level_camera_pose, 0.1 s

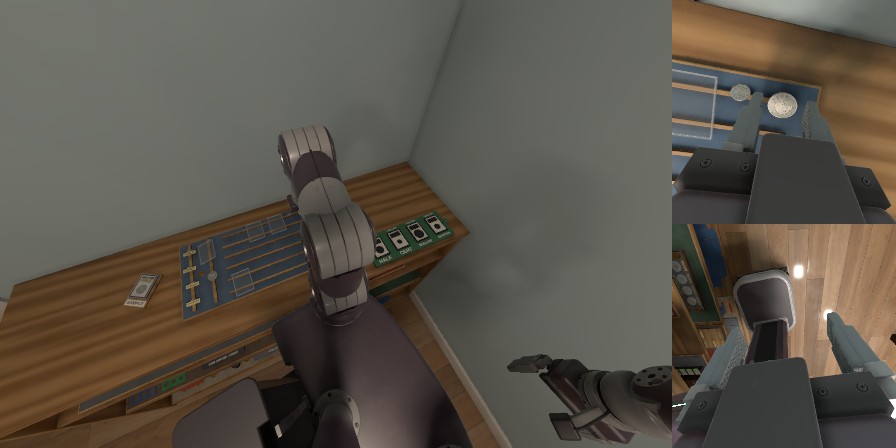R 401 550 -32, 0 100 0, 52 0 -85, 94. L -132 688 537, -16 91 39, 92 -1 40, 47. Base. Head 59 56. Camera 742, 0 83 55, 100 0 0
R600638242500600500552500415094 L467672384484591539592499540047 B500500500 E500500

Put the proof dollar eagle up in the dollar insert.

R600637242500600500552500415094 L467674384 E499500
